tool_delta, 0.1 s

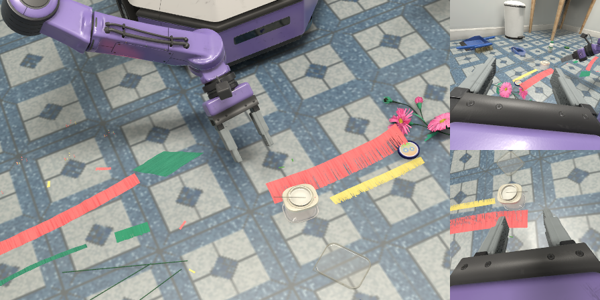R -48 1132 840, 39 66 -64, -88 6 -47, 60. L 351 964 1161, -31 7 -95, -94 9 32, 94. Camera 1244, -7 80 59, 100 9 0

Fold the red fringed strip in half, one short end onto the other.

R475481521484492507500 L500500500500500500500
